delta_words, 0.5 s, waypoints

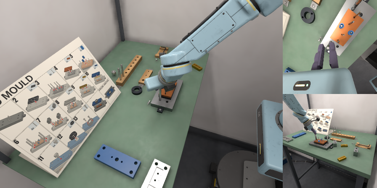R 51 471 499, -17 88 44, 94 0 35, 15. Camera 570, -5 71 70, 100 6 0

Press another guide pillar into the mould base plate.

R left 60 up 50 away 50 ccw 11
